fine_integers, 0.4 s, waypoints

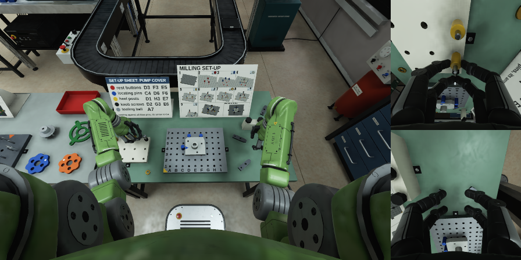R 437 -296 121, 0 0 -100, -100 4 0, 34, tips 18 -25 147, 18 25 147, -18 25 146, -18 -26 146. L 496 308 63, 1 -34 -94, 100 1 1, 15, tips 18 14 146, 18 -16 146, -18 -6 146, -18 4 146. Base. Head 0 60. Camera 100 1 817, 50 0 -87, 0 -100 0
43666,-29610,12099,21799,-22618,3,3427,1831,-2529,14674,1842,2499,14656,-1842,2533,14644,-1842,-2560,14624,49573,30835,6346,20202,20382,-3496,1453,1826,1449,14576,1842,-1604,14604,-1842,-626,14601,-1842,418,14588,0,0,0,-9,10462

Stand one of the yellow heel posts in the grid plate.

43653,-29603,12110,21803,-22622,0,3408,1808,-2599,14661,1842,2473,14649,-1842,2583,14624,-1842,-2589,14600,47512,26973,13021,21212,19506,-3687,37,1826,215,14048,1842,197,13845,-1842,1164,13649,-1842,-1455,13546,-6,5,-1,-9,10446
